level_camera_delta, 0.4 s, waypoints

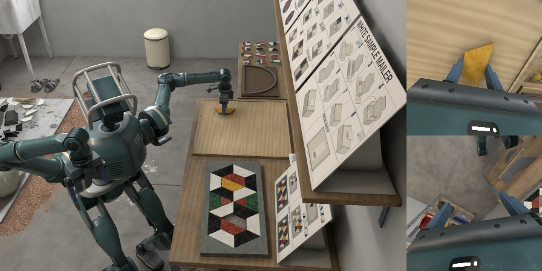R -401 970 971, 0 100 0, 72 0 69, 110. L 82 1258 1840, -1 100 1, 15 -1 99, 48. Base. Camera 2130, -2 61 79, 100 3 0

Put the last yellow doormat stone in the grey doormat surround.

R500500500 L501465473500514500490
